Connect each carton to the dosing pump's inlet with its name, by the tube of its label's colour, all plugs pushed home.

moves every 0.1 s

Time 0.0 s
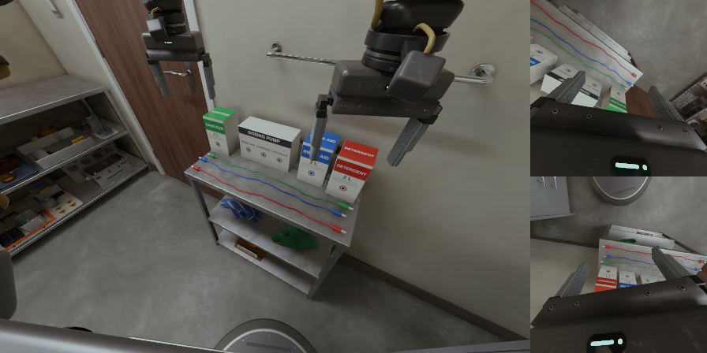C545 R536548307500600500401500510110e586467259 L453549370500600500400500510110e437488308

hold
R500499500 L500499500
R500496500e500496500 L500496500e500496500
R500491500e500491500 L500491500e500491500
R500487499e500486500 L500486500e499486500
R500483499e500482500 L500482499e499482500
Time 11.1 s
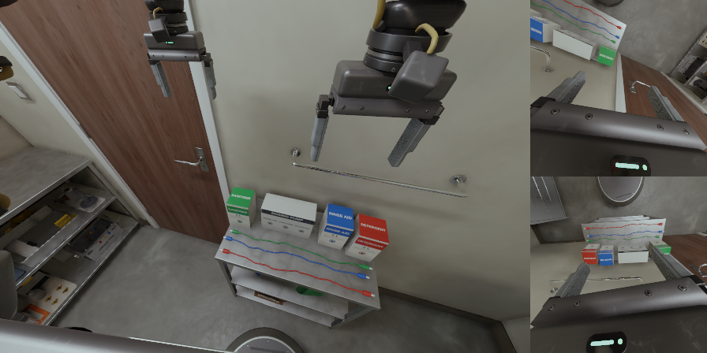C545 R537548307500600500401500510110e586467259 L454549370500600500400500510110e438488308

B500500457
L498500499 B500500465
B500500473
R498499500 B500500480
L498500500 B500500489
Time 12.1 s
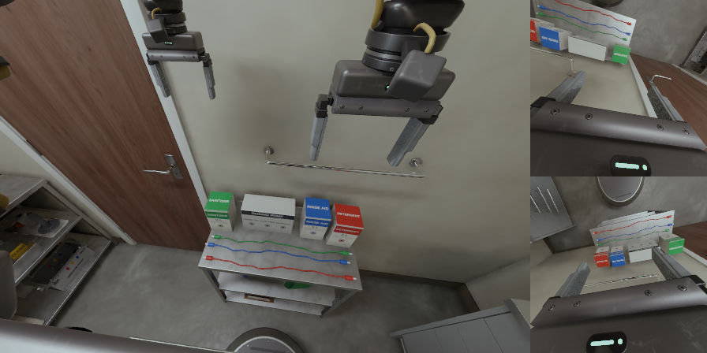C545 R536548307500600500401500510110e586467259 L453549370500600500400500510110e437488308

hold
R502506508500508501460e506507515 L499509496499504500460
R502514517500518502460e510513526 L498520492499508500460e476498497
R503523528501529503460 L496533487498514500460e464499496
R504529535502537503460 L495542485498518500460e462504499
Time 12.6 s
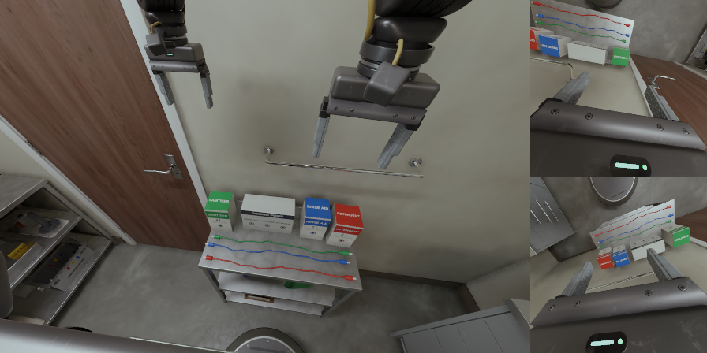C545 R537553312498600501405498530088e588471267 L452555367500600499402500519092e430488308

R506536541502544504460 L494550481497521501460e463512505
R509541543502548504500 L494555479497523501471e467517508
R512545543502551504500 L495556479497524501500
R514547541502551504500 L495558479497524502500e475527515
R516550539502552504500 L494558480496525502500
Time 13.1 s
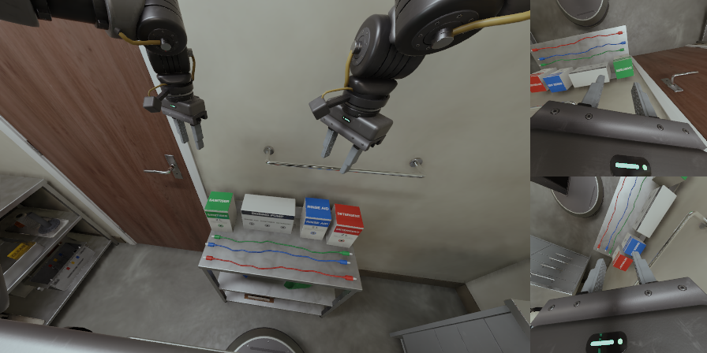C545 R541572332494600506453492588048e592483286 L450581358496600495416500554049e415496312

R517552535502551503500 L493558481496525503500
R519555529502552503500 L493557482496525503500e492531519
R521558523503552502500 L493559482497525504500e494538522
R523560513503552502500 L494559484497525504500e499539522
R523561505503551502500 L494559486497525505500
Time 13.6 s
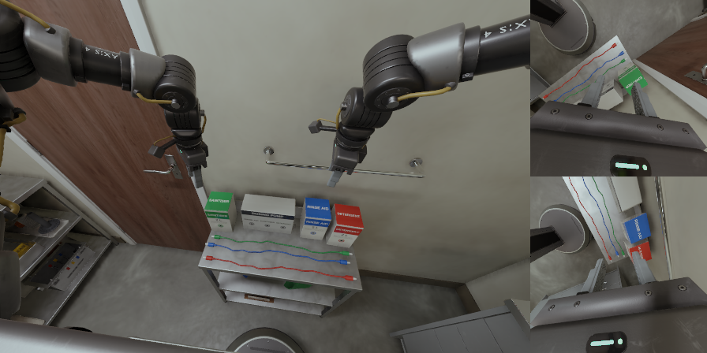C545 R550599345498599513535489593048e596501301 L447609349488599492444500583049e411512321

R523563495504551502500 L494559488497525506500e512538521
R525563489505551501500e513549521 L493559489497525507500e514543521
R527565482506551500500e513553520 L494560491497526508500
R527565480506550500500e515562518 L494560495498526509500
R529567477507551499500e512563516 L494560499499526510500e530547517
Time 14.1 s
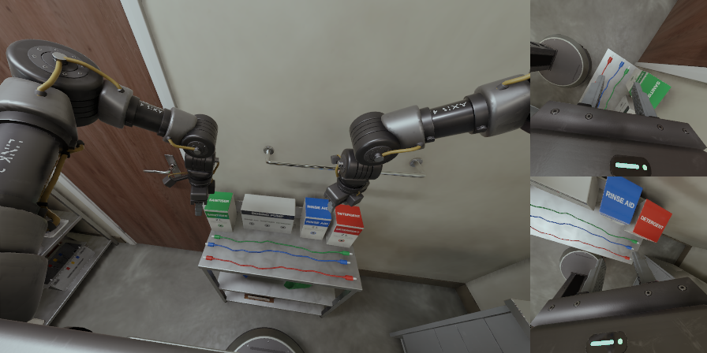C545 R561626341508598517589485543048e602525311 L444634345475597494479501598049e419531331

R531568476509550499500e507561513 L494560502500526511500e529554515
R533567478511549499500e502558510 L495560505501526512500
R534566481512548498500e500557507 L495560508502525513500e534557508
R536566486513548498500e503563502 L496560510504524513500e534560503
R538565491514547498500e506568496 L497559512505523512500e530563497
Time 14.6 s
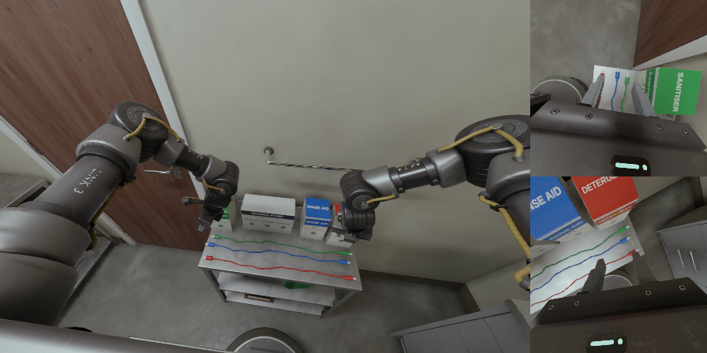C545 R576658331525595519592484463048e604554315 L441663347457590508521501598049e434557335

R540565497517546497500 L498559514505521511500e523564493
R540564503518543496500 L499558515505519510500e515569487
R532560510516533496500e494559489 L499554515505516509500e509565484
R522553515512522496500e493555487 L499546515505512507500e506556481
R513545516507512496500e492549486 L499537513505508505500e505544483
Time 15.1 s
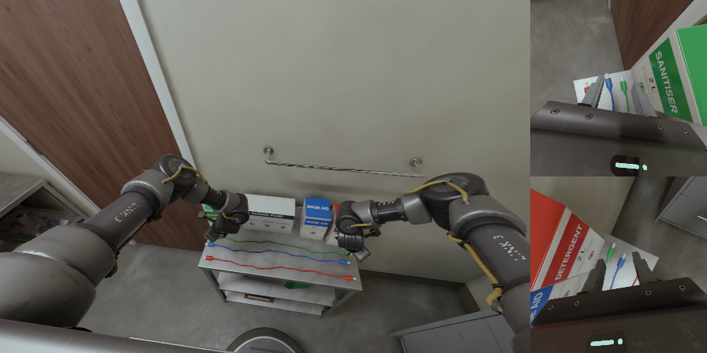C545 R594690332544588520546498411048e604583310 L441692354448580530552501586049e442587330

R508536515504507496500e489538489 L500529511504505503500e504535485
R504525512 L501520509503502502500e503524489
R501517509502500499500 L500514507e502516492
R499508506 L500507504e501508496
R499503502 Le500503498
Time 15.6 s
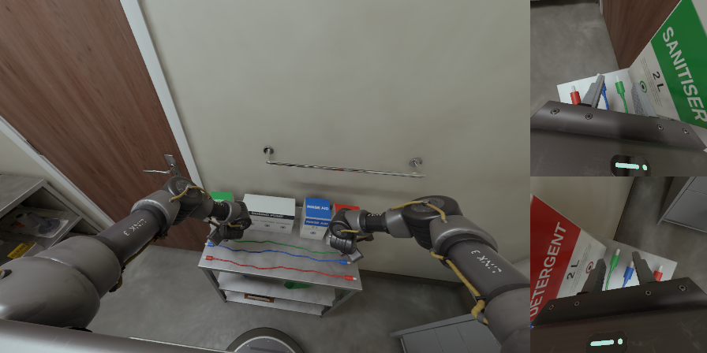C545 R597702337548585521540500408048e599595307 L441702357446577535555500583049e444599324

hold
R500500500500500500500
hold
hold
R499502503502500496488
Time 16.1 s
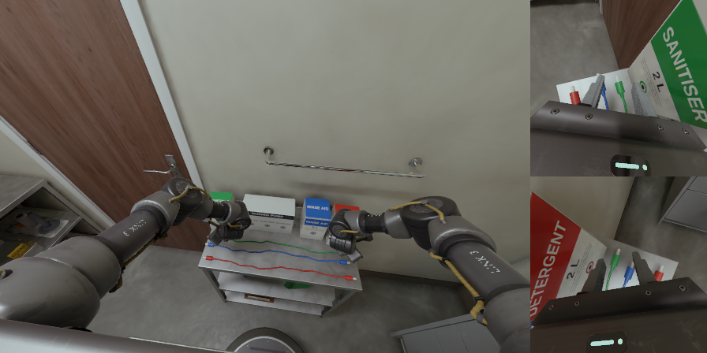C545 R597703337548585521540500408048e599596307 L441702358447577536555500583049e443599324

R499506506504501492500
R499513509505501488500
R500519510505501488500
R499525507503501491500e469533488
R499528503e478529486
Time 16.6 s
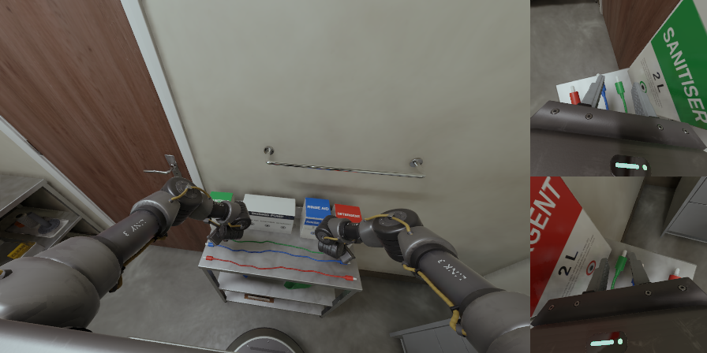C545 R597711341562575525539500408036e585606305 L441702357447577536555500583049e444599324

R501526499
R500520500
R500514500
R499509500
hold
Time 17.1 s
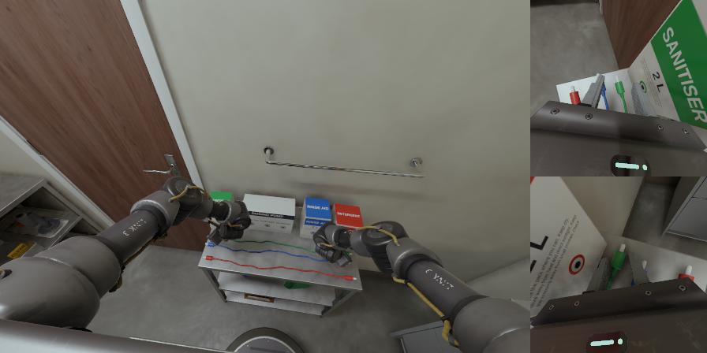C545 R596718341562574526539500408036e579613301 L441702358447577536555500583049e444599325

hold
hold
R501500500500500500465
hold
hold
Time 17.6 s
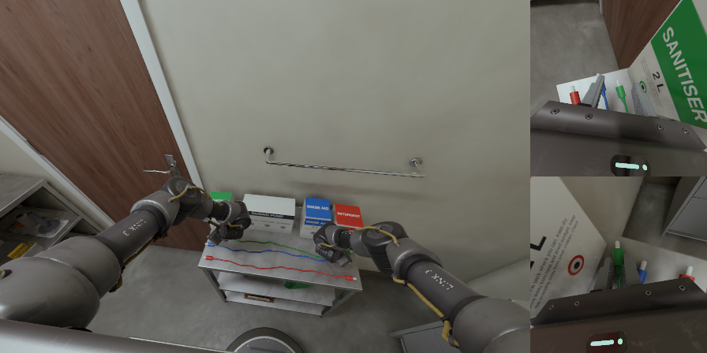C545 R597718341562574526539500408020e579614301 L441702358447577536555500583049e443599325

hold
R500500500
hold
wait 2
L504502502502496503486
L507505504504493506500e528521485
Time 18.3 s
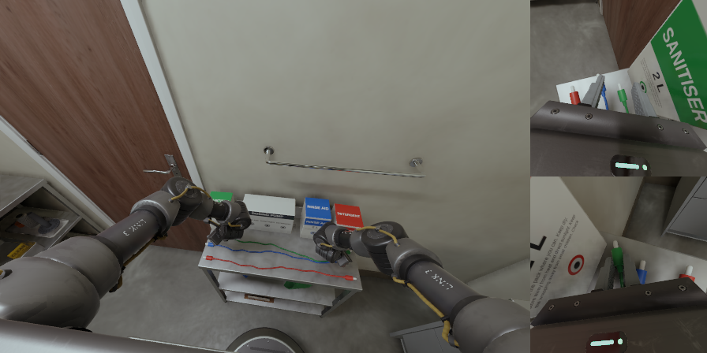C545 R597718341562574526539500408018e579614301 L441702358447577536555500583049e445599324

L511508504504490508500e541529476
L510508504504490508500e546530471
L510508504504491508500e553531463
L510511504504493506500e554531456
L506514501e544526458
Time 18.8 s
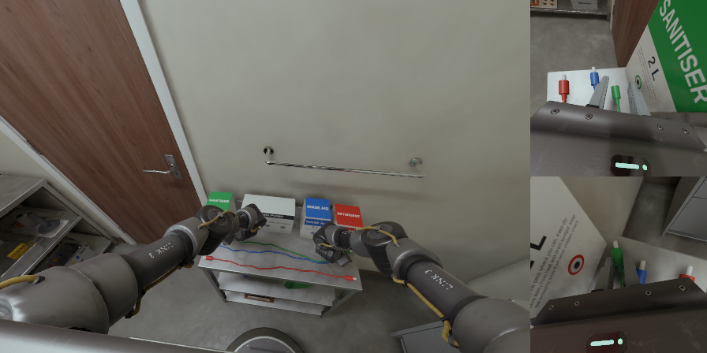C545 R596719341562574526539500408018e579614301 L446706360432567531541500591035e467614309

L501517499e520516476
L500517501501500501500e500509491
L499518502501499502500e489508498
L499518502e484510498
L499517501e482512496
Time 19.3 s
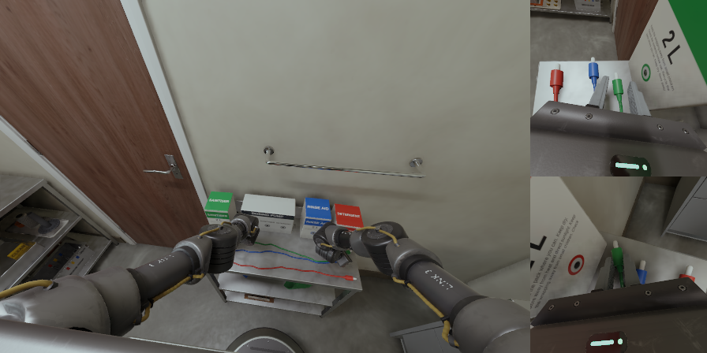C545 R597718341562574526539500408018e579614301 L446715360429564529539501592035e470619302

L501513502
L501508501
L501505501
hold
hold
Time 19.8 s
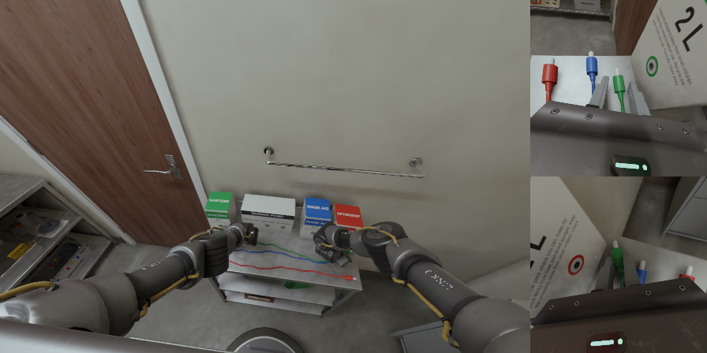C545 R597719341562574526539500408018e579614301 L446718360429564530539500592035e465623301

L500500500500500500466
hold
hold
hold
hold
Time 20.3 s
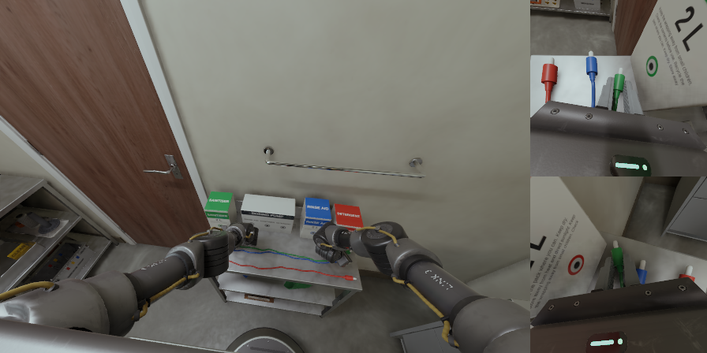C545 R596719341562574526539500408018e579614301 L446718360429564530539500592018e465623301

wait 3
Le495501502
Le484504503
Le475507502
Le474509499
Le478510495
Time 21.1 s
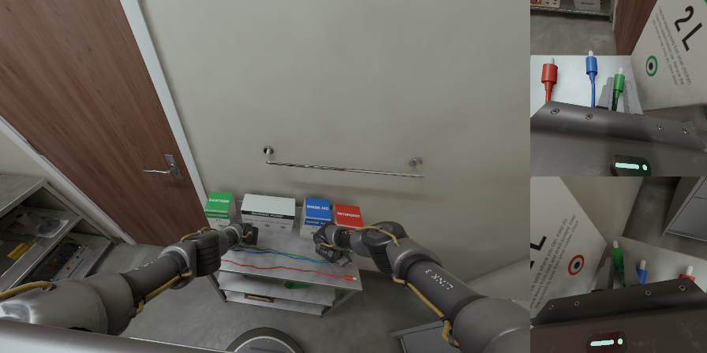C545 R596718341562574526539500408018e579614301 L446718360429564530539500592018e458625301

Le483509493
Le488509492
hold
Le497507492
Le501507491
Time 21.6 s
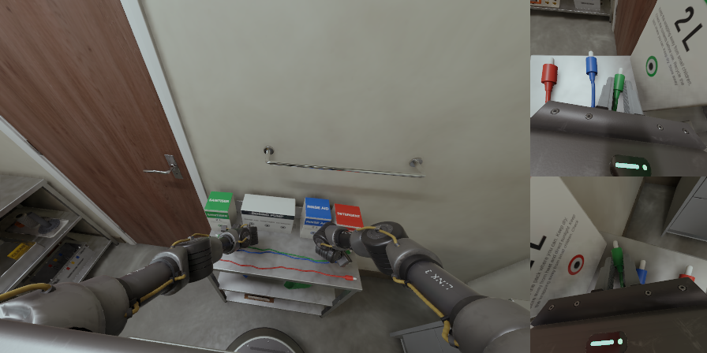C545 R596718341562574526539500408018e579614301 L446718360429564530539500592018e453628298

R500498500 L500498499
R499489499500499501500 L500490498500501499500
R498479497500498502500 L499480497499502497500
R495467496499497504500 L497469495498503495500
R492459494498495505500 L496459493497505494500
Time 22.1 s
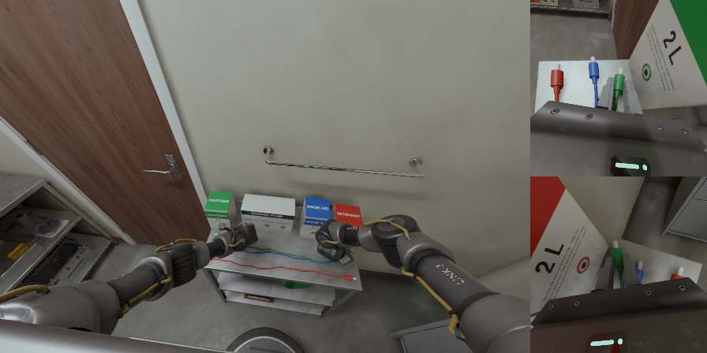C545 R596712340559576527541500409018e586608304 L446712359432567530541500591018e438632296

R486452492498493506500e532463513 L494452490496508493500
R479448489498490506500e528462512 L491447486495512491500
R468445488498487507500e519462513 L487446482493515489500
R459448486499484507500e503457519 L482449479491519487500e441506459
R452454485499482507500e485456523 L480455477490521487500e456513446
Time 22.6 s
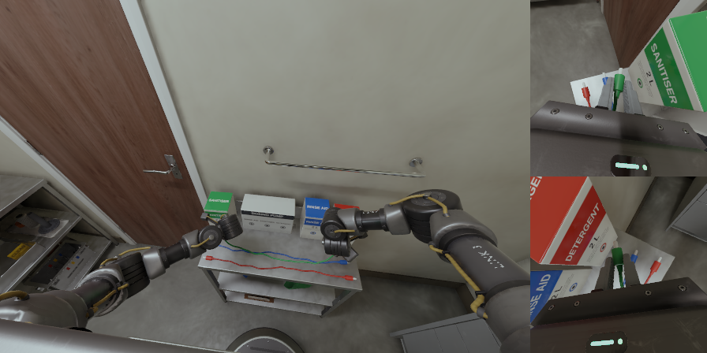C545 R584688335545583534556504417018e597590311 L441688352451580535559500581018e408632286

R448463484499482506500e470458524 L478464476490523488500
R445471485499481505500e466470519 L478471476490523490500
R440477487500479505500e459476516 L478476477490525492500
R436484490501479505500e453482513 L480483478492525495500
R431491496503479505500e451490510 L485491481495526498500
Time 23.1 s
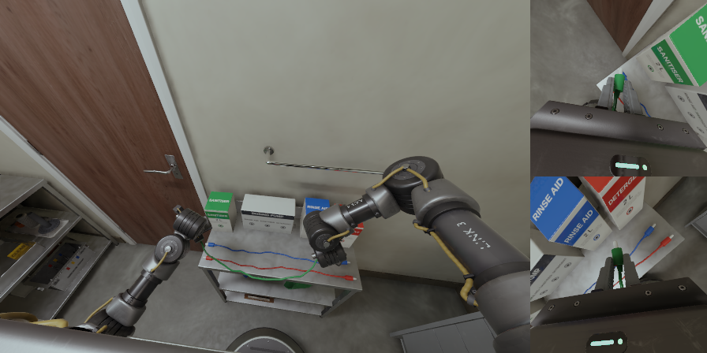C545 R557674329524586546579510440018e581575319 L432675341480592534585499553018e410644255

R428500503504479505500e456503503 L492501486500525501500
R427510510505481504500e464518497 L501511493507523503500
R433518515506484503500 L510518501512520504500
R441523519507487503500e481532490 L517522507516516504500
R450526521508489503500e492536488 L521525511517514503500e427473513
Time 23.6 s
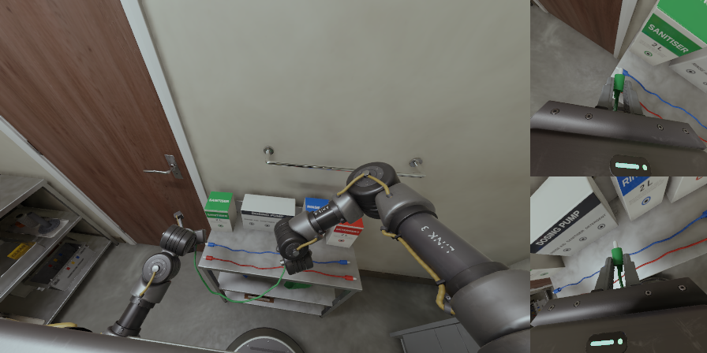C545 R528678332506583556592517464018e564582319 L432678338489588547597500522018e408645242

R453533525508491503500e495537486 L521533513518513501500e445476521
R454539530508491503500e490536485 L524539516518513500500e484492512
R462540532508491503500e488533484 L521539519518512501500
R471537530507492502500e489530484 L518537521515510501500
R482533526506494502500e491527485 L513533521511508500500
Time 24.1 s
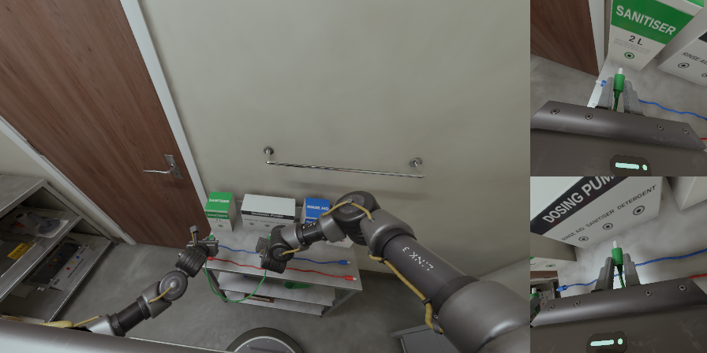C545 R505696346494575566595524481018e558599311 L442696347499569572600501500018e397640248

R490529522504496501500e492523486 L509528519507506499500
R497521517503497501500e496517489 L505521515
R500515513e498513491 L504515511502502499500
R502509507 L503509505
hold
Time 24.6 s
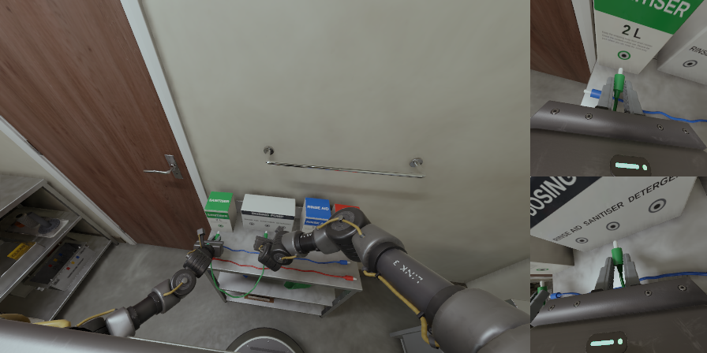C545 R502706353490572569596526487018e556607306 L445706353504564577600500494018e402642253

hold
hold
hold
hold
hold
R501499500
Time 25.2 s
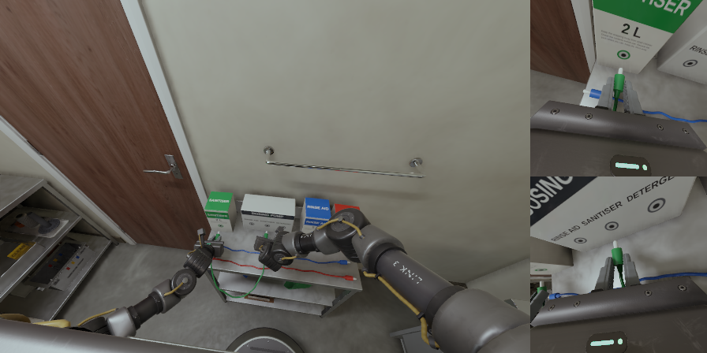C545 R502706354490572569596526487018e556607306 L445706354505564577600500494018e402642253

R501499500
hold
hold
R501500508e502502499 L500500508500502500500
R502500515e504505498 L501500515500503500500
R503500519500499500500e504504498 L501499519500503500500
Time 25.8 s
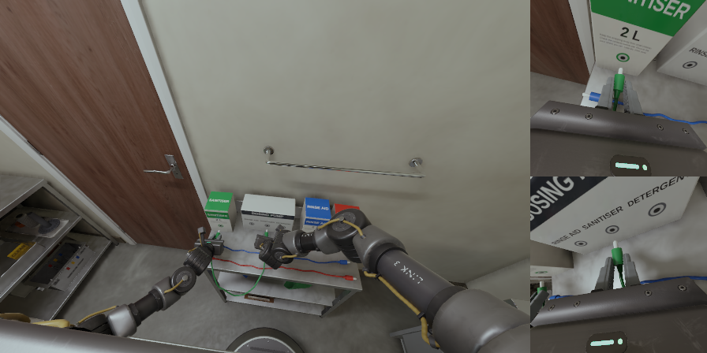C545 R503706356490572569596526486018e557607306 L445706356506564577600500492018e402641255

R503500516e503505498 L502500516
R502500513e501504497 L502499513
R501500510e501505497 L501499510
R501500509e500504497 L501499509
R501499509e501504498 L501500508
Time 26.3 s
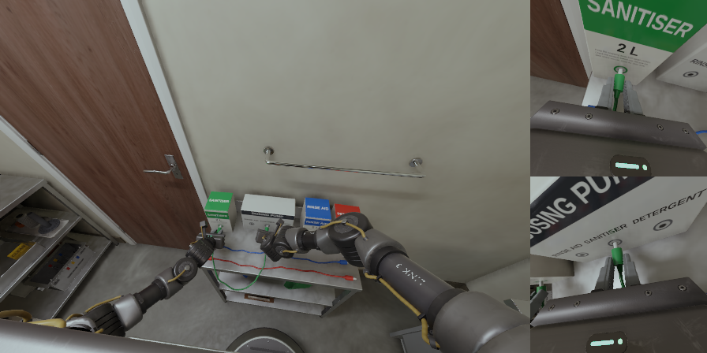C545 R503706362489572568596526488018e558609305 L446706362507564577600500491018e404641260

R502500509e501504497 L501500508
R503500510e501504498 L501500508
L501500507
hold
hold
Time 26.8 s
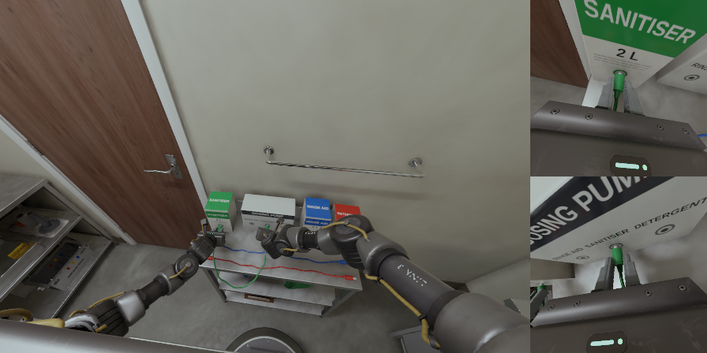C545 R504706364489572568596526488018e559611304 L446706365507564576600500491018e405641262

R502500506 L501499507
R503500506 L502499511
L502499515
L502500517501500500500
L502500517
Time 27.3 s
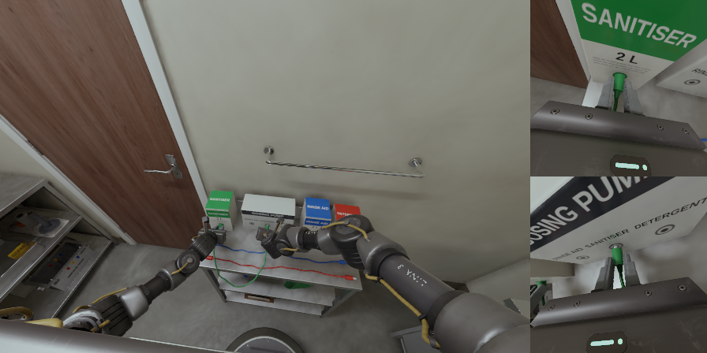C545 R504706364489573568596526488018e559611305 L446706368507565576600500491018e406641265

L501500515
L499499514501502500500
R503500507 L497498511501504500500
R503500510 L497498511
R504500513 L499498513502502500500
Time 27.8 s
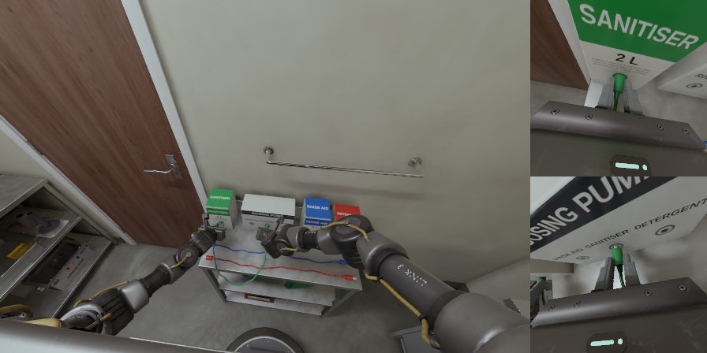C545 R504706365489573568596526488018e559611305 L446706371510565575599500487018e405640268

R504500516 L500498514
R505500518 L502498515
R505500520 L502498515
R505499521 L502498517
R504500518
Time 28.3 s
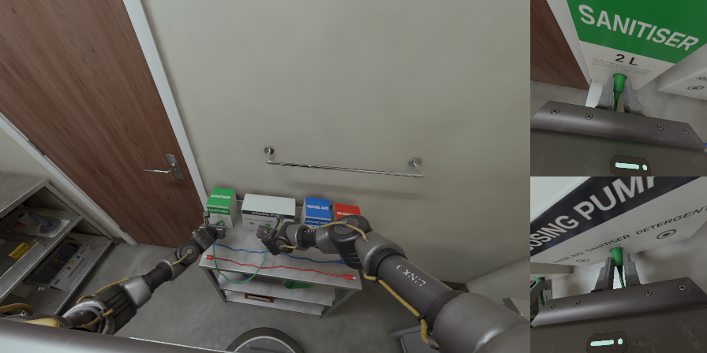C544 R504706368489573567596526488018e558611306 L446706374509566574599500487018e406639272

R505499517 L502498517
R505499517503502500500
L503498517
hold
R504499514 L502498514
R504499508 L501498508
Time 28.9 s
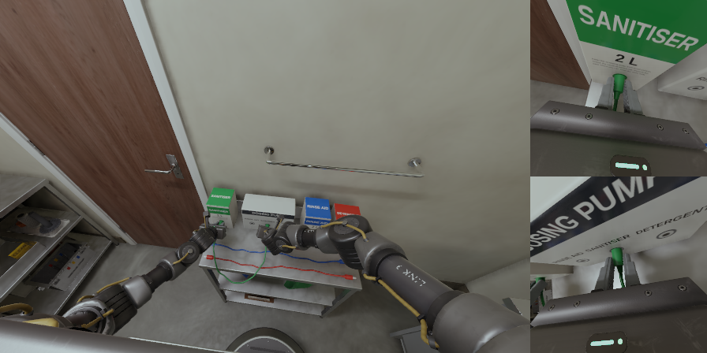C544 R504706368489574567596526488018e558611306 L446706374509566574599501487018e407639272

R503499503 L501498503
R502499499 L500498498
R502499497 L500498497
L500498497
hold
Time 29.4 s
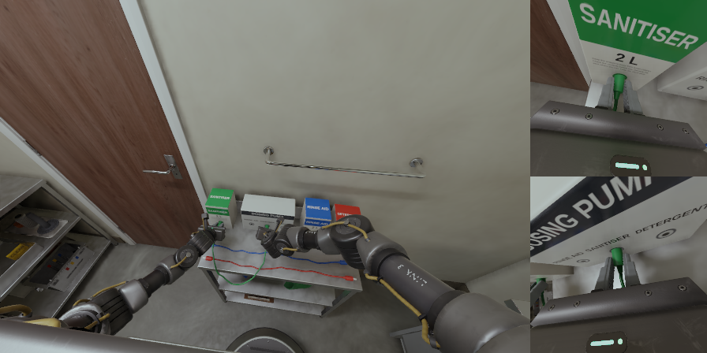C545 R504706364489572569596526488018e559611303 L445706370510565576599500487018e405639267

hold
R500499499500500500500 L500498499500500500500 B500500500
hold
hold
R501499499 L501499499
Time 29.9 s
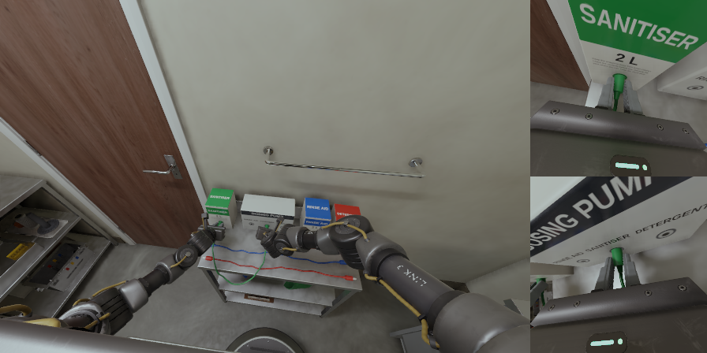C545 R503706365489572568596526488018e558611303 L445706371510565575599500487018e405639267

R500500499 L500499499500500500500
hold
hold
hold
R500500500500500500514 L500500499500500500514
hold
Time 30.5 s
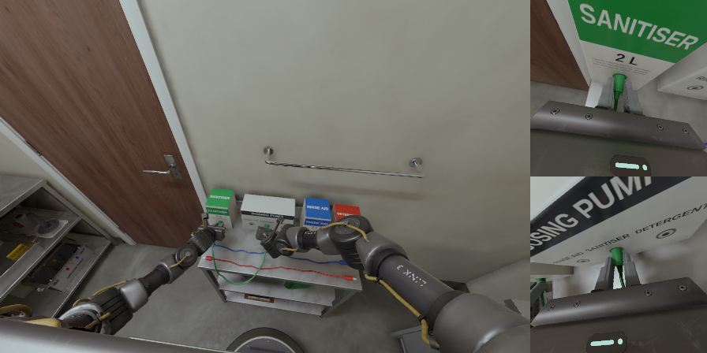C545 R503706365489572569596526488018e558611303 L445706371510565575599500487018e405639267

hold
R500499500
R501497498 L500497499
R502489492499502499500 L499488492500499500500
R506479484497503499500 L497477485499496500500
